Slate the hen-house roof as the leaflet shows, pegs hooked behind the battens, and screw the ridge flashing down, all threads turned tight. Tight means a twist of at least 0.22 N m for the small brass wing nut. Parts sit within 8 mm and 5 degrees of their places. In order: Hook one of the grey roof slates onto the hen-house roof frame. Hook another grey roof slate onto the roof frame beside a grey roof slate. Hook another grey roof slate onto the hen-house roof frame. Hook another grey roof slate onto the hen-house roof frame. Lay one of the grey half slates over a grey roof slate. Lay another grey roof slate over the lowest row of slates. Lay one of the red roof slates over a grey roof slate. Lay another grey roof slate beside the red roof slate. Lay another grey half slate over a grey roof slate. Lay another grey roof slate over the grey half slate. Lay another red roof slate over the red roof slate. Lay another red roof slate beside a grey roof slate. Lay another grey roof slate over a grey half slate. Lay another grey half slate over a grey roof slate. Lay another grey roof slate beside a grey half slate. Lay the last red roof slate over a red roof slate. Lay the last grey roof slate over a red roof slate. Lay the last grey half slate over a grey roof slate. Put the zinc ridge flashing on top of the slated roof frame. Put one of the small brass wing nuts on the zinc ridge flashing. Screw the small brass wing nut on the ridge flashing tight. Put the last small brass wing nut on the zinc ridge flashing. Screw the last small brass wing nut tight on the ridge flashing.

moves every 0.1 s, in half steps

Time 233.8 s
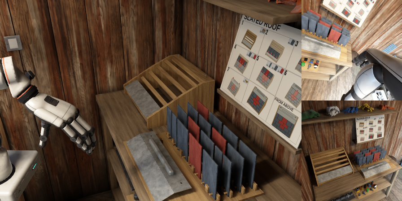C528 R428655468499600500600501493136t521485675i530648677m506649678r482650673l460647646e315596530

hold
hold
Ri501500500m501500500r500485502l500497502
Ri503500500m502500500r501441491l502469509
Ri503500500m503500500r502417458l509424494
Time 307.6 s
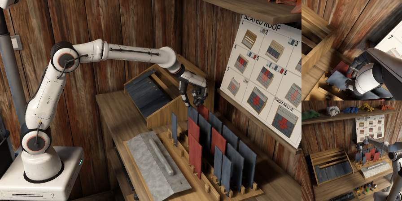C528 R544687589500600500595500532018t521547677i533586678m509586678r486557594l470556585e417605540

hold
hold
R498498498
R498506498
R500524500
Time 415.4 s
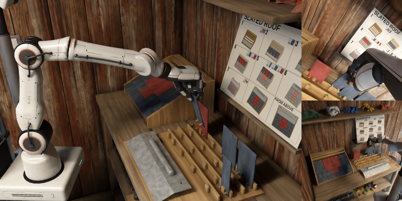C528 R540661560532594511588466533000t522556676i534577678m509577678r486560579l469559572e391596527

R452476591508496487500
R452476591510494486500
R454476592510494486500
R458478592508494485500
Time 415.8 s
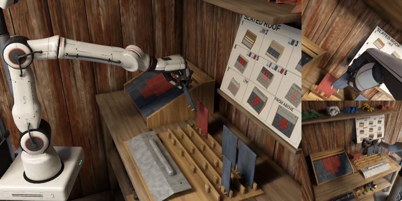C528 R531657581542589518582454533000t522556676i534577678m509577678r486560579l469559572e381595527

R458478594508494485500
R461480595510494486500
R463480597510492486500
R465484599508492487500
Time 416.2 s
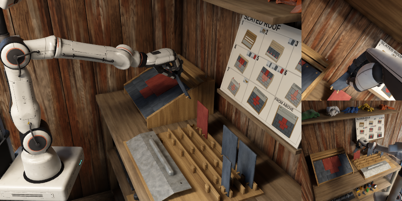C528 R523653602551582524575443534000t522556676i534577678m509577678r486560579l469559572e377595526

R466482603508494487500
R468484604508494489500
R468484604508494489500
R472484602508496487500
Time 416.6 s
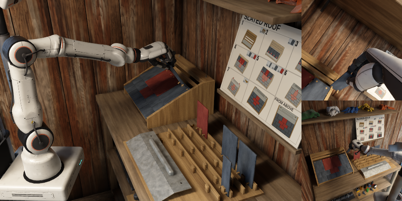C528 R518651625558576530568435534000t522556676i534577678m509577678r486560579l469559572e381595529

R474484601508496487500
R478488601506496487500
R478490603508498485500
R480492600508500485500
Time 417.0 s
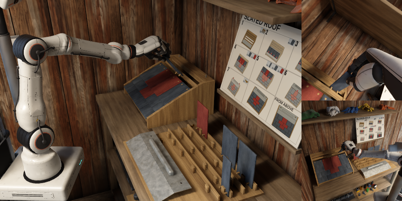C528 R514648648565568533560427532000t522556676i534577678m509577678r486560579l469559572e388596537

R482492600508500485500
R482496602508502485500
R482500602506502485500
R480502600506502485500t504526490i496486494r500501500
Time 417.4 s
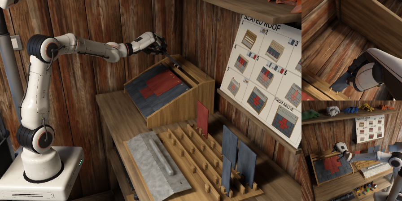C528 R511648671573560534553420528000t522556676i534577678m509577678r486560579l469559572e395600552

R476502601507502483500
R472506602507502483500
R471508598507502483500
R467510596508502485500
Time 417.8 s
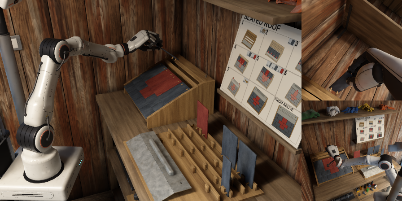C528 R505649694580549535544413523000t522556676i533577678m509577678r486561580l469559572e399609570

R463510595508502485500
R458514594509502482500
R456520590509502480500
R455526586511502480500
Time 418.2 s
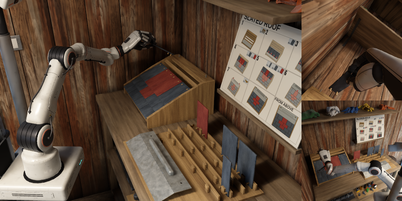C528 R497653716586537535533407517000t522556676i533577678m509577678r486561580l469559572e400623588

R456532580513504480500
R469542562513506480500
R487548543513506480500
R503552522510504484500
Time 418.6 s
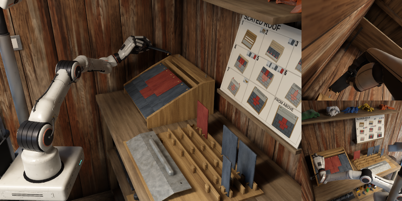C528 R492662729592522533521402508000t522556676i533577678m509577678r486561580l469559572e400645604

R515550508505502491500
R514526500
R506508497
R497496496
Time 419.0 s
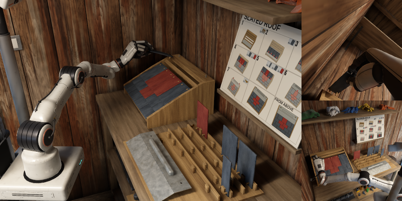C528 R494667729592520533518402507000t522556676i533577678m509577679r486561580l469559572e402654607

hold
hold
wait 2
R499496496
R499496496502500498500
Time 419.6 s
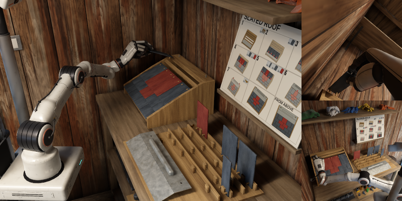C528 R494667729592520533519402507000t522556676i533577678m509577679r486561580l469559572e402654607

hold
R499498496
hold
R504506499t503525490m498484492
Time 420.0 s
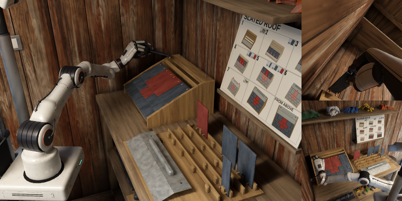C528 R494667729592519533518402506000t522556676i533577678m509577679r486561580l469559572e402654607

R511520504498502498500
R511528506
R507524503
R502518498502498500500
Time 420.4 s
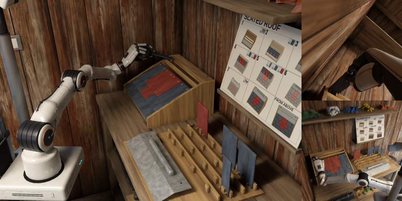C528 R496673730593519532518402507000t521556676i533577678m508577679r486561580l469559572e403660608

R500516498500494500500
R500514498500494500500
R500514498502494500500
R496518499500494502500
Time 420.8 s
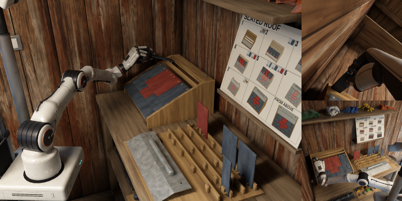C528 R496677731591519536518402508000t521556676i533577678m508577679r486561580l469559572e404660608

R491516495497494505500
R489516494497496507500
R487524494496498511500
R487528496494500513500
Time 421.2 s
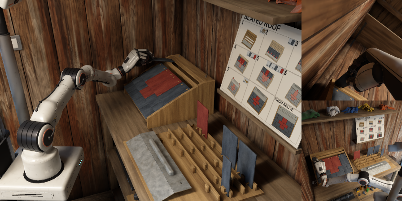C528 R494682730589525537523403511000t521555676i533577678m508576678r486561580l469559572e403656607

R489526496494504513500
R491518497496504511500i498488495m500487493
R496508499
hold
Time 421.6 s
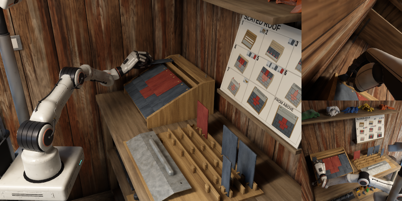C528 R493686730588532535529405513001t522553677i534576677m509575677r486561580l469559572e402656607

R499500496
hold
hold
R502508500498504511500t501515495i498494498m499494497
R504518501495508517500t500499500i500499500m500499500
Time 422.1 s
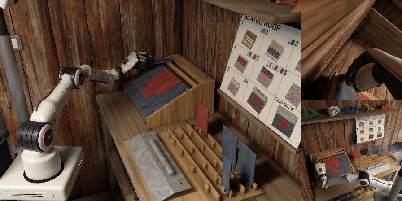C528 R493687730588534533531406513002t521552677i534575677m509576677r486561580l469559572e402656608

R504526501494506513500i500501500m500501500
R502532500497502509500t501501499i500502500m500502500
R491526493t500503499i500503500m500502500
R480516489t501502499i500503500m500501500
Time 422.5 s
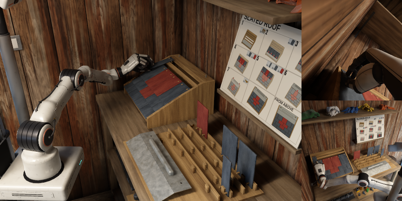C528 R493693730587540530537408514010t521548678i534579678m509580678r486561580l469559572e401658608

R472516488t500497499i500508500m500506500r500497504l501498505
R466514487i500508500m500506500r500496505l500498505
R457500485498500502500i500507500m500506499r500498509l501498508
R458484478497500505500i500501500m500502500r500499505l501499506
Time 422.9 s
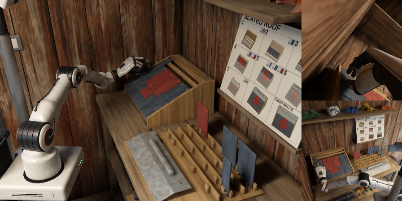C528 R485696727586541531538409514019t522547676i534587678m509587678r486557586l469557578e398654608

R488472463492498513500t500499500m500499500r500500504l500500504
R523468444487496520500t500501500r500500503l500500502
R550466423487496522500r500500503l500500502
R557470412489498520500r500500503l501500502
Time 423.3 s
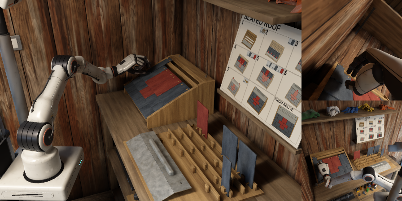C528 R488691716580553529548415522019t521546676i534586678m509586678r486557591l469556582e398635598

R558472408489502518500r500500503l501500502
R554476408490502516500l501499501
R552476405492502513500
R549480403492502513500
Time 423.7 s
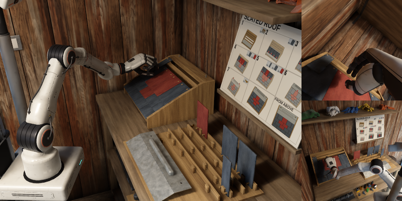C528 R500687695573563525558423527018t521546677i534586678m509586678r486557594l470556584e401619583

R547480401494502513500
R545482400494502513500
R543482400494502513500
R543484400494502511500
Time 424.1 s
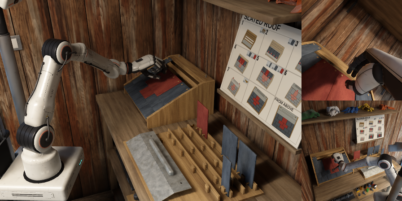C528 R509684673566571522565430530018t521546677i534586678m509586678r486557594l470555584e402609567

R542486398494502511500
R540488398494502513500
R540488398494502511500
R540488398496504511500
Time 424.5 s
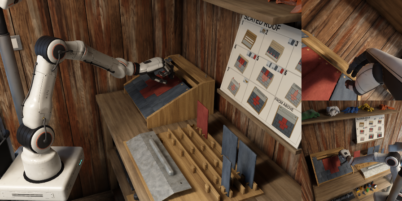C528 R518682651560578518571438533018t521546677i534586678m509586678r486557594l470555584e400602554

R542490398496504511500
R542490398495504509500
R542492398497506509500
R542490398497506509500
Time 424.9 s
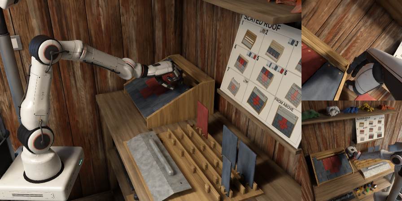C528 R528681628554583515577444532018t521546677i534586678m509586678r486557594l470555584e399599544

R541492400497504509500
R542492398497504509500
R542494398497506509500
R545492400497506507500
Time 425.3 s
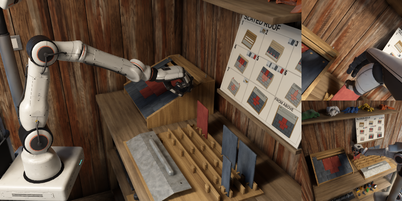C528 R537680606548587512581450530018t521546677i534586678m509586678r486557594l470555584e398598538

R547494399497504505500
R549498399497504505500
R549498401499506506500
R549498401499506506500
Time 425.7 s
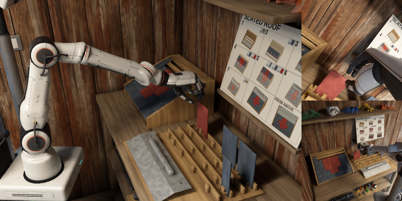C528 R547679585544589509585455529018t521546677i534586678m509586678r486557594l470555584e401598534

R551498401497504505500
R551498403497502505500
R551498403499502504500
R551498403501502504500
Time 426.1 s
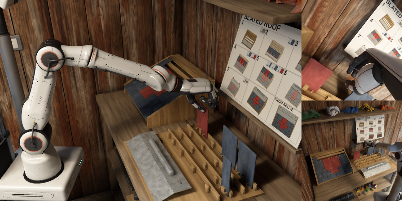C528 R559680563540591508587460528018t521546677i534586678m509586678r486557594l470555584e409601531

R549496403499502504500
R549496403499502504500
R547500403501498504500
R544508408503496504500
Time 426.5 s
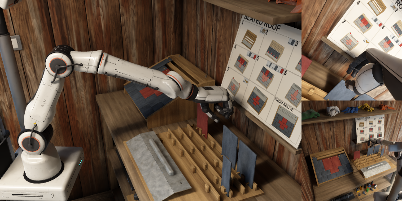C528 R570680542536593508589464528018t521546677i534586678m509586678r486557594l470555584e419605525

R535524440503496506500
R521534480503496504500
R510524500
R502504500500500498500
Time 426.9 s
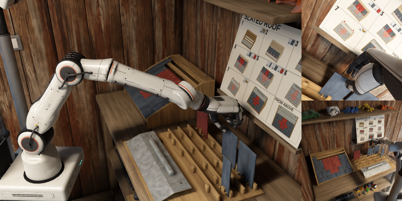C528 R576686534532594511589466530018t521546676i534586678m509586678r486557594l470555584e428611521

hold
R498498500500500500500
hold
hold
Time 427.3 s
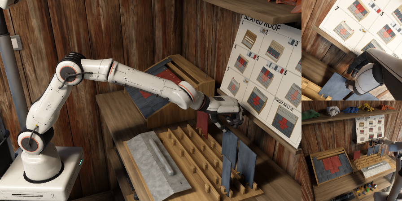C528 R576686534532594511589466531018t521546676i534586678m509586678r486557594l470555584e428611521

hold
hold
hold
R496498501
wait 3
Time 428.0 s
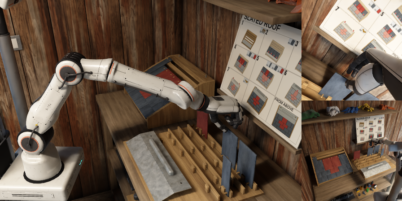C528 R576686534532594511589466530018t521546676i534586678m509586678r486557594l470555584e427610522

R500518498
R502540500
R504548499
R502538500
